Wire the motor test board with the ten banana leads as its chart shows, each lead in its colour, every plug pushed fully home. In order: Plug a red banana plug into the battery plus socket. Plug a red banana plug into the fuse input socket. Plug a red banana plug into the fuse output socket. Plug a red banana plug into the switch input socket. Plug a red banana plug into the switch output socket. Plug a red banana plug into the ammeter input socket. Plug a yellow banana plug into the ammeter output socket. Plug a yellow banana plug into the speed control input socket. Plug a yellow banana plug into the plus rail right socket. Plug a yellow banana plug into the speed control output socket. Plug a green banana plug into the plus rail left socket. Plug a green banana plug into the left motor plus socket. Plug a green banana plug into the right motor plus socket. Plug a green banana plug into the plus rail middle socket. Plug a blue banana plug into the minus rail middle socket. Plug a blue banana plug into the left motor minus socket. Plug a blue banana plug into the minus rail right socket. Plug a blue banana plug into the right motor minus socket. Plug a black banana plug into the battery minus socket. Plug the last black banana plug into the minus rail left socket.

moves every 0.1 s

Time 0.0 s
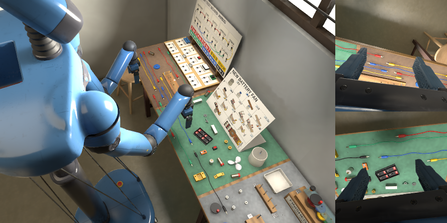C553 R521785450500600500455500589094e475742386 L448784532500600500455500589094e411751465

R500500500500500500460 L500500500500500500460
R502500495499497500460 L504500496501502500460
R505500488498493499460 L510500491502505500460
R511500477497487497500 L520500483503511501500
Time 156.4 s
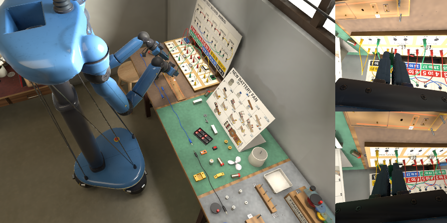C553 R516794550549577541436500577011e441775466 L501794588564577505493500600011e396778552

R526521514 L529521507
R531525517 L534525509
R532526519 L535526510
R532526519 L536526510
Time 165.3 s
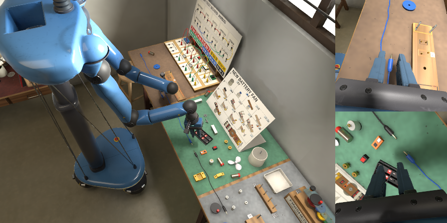C553 R542812442523596486406526522026e451775447 L491825554472564571593500537026e434763532

L502508500500499500500
L502509501
L501509501
L501509500
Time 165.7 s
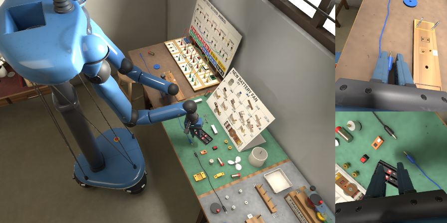C553 R542812442523596486406526522026e451775447 L492828554471564571593500538018e437761532

L500509500
L499509500
L500507500
L500504500
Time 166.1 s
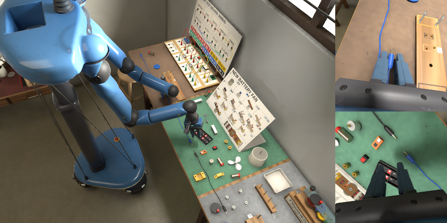C553 R542812442523596486406526522026e451775447 L492832554471564571593500538018e440759531

hold
hold
L500500500499500500483
hold
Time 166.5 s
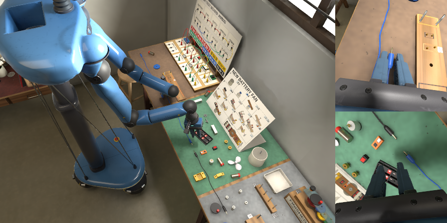C553 R542812442523596486406526522026e451775447 L492832554471565571593500538018e440759531

hold
hold
hold
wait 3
L500498499
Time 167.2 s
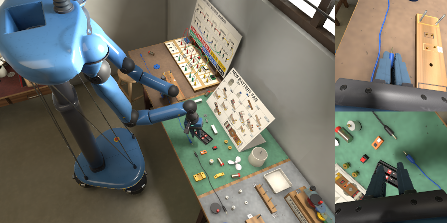C553 R542812442523596486406526522026e451775447 L492832554471565571593500538011e440759531

L500496499
L501493498497500498500
L501491497493500497500
R498501500497498501500 L501492496487500494500
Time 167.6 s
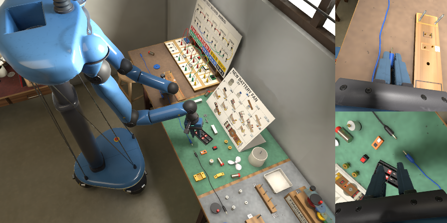C553 R542812442523596485406526522026e451775447 L492829553474571565593500537011e435762533

R497503501493496502500 L502494495480499492500
R495506502487492503500 L502495495475500490500
R493509503481488504500 L502496495473500489500
R492512503477486505500 L502497495472500488500
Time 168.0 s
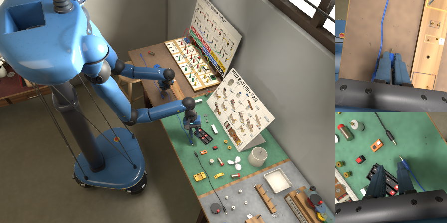C553 R539816443521592467403523502026e449775449 L493828550486593533593500538011e423770540

R491513504474486505500 L503497494471500488500
R491513504474485506500 L503497493471500488500
R491513504474485506500 L503496493472500489500
R492512504477486505500 L503497493473500489500
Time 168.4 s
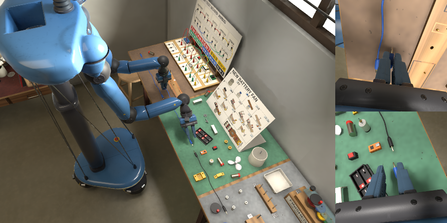C553 R536822444524575438404510474026e446776453 L495826547504600491593500538011e414774547

R493511504480488504500 L503497493474500489500
R496507502487492503500 L502497494480500492500
R498504501493496502500 L501498496488500495500
L501499498494500497500
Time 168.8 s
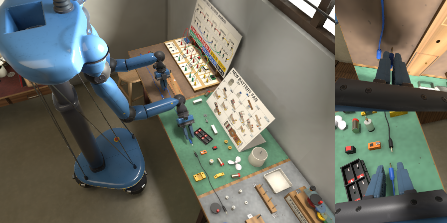C553 R534825445528564429407500463026e445776455 L495825545514593466593500538011e409775550

hold
hold
hold
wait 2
R502503498500500500492
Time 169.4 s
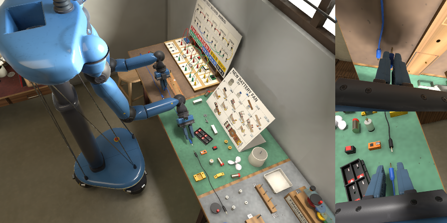C553 R534825445528564429407500463026e445776455 L495825545515593465593500538011e408775551

R504507497
R504509498
R501510499
R499509500
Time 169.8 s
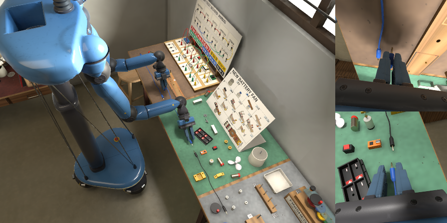C553 R535828444528564429407500463018e446776455 L495825545515593465593500538011e408775551

R500507500
R500508501
R500509500
R500506500
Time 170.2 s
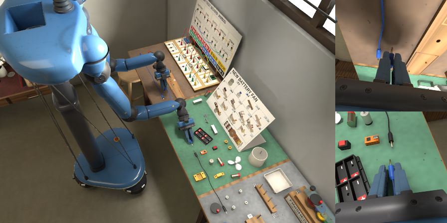C553 R535832444528564429407500463018e447775456 L495825545515593465593500538011e408775551

hold
hold
R500500500500500500483
hold
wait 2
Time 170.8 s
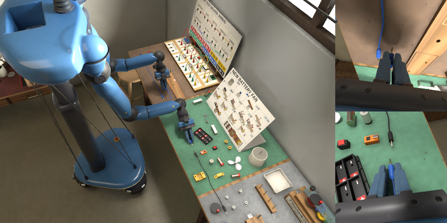C553 R535833444528564429407500463013e447775456 L495825545515593465593500538011e408775551

hold
hold
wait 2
R499498500
R499495501500501500500
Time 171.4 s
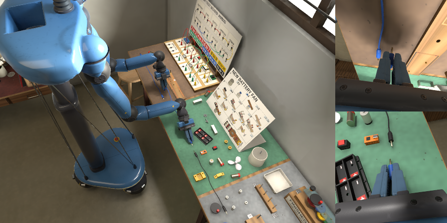C553 R535832444528564429407500463011e447775456 L495825545515593465593500538011e408775551

R499491503502502499500 L499498500
R499488505505503498500 L499497500
R498486507511506497500 L500494500
R498485509517510496500 L500491500
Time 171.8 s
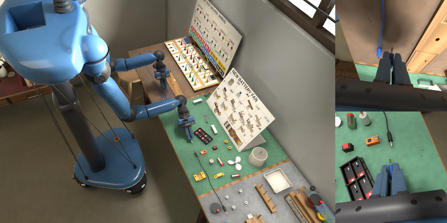C553 R535827447526572435405508471011e446776455 L495823545515593465593499538011e408775551

R497485511521513495500 L500488500
R497485511523515495500 L500487500
R497485511524515494500 L500486499499497500500
R498484509525515494500 L500485499499494499500
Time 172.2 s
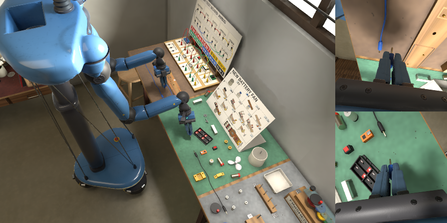C553 R534821452521587455402521494011e445776453 L495818545515592465592500539011e409775551

R498482506524514494500 L500485499498488497500
R498481503524514494500 L500484498497481496500
R498480501524514494500 L500483497497475495500
R499479500524514494500 L500483496496473494500
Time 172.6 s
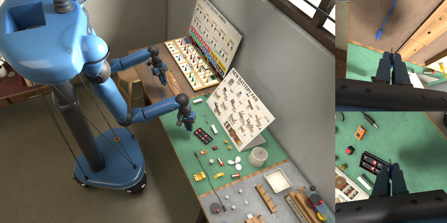C553 R533812454524596489408527528011e443777449 L495810544532589469574496567011e402777549

R499479500524514494500 L501482496496472493500
R498480501523514495500 L501483498496472493500
R497483508521513495500 L500485502496475494500
R495486518517511496500 L500487507497479495500
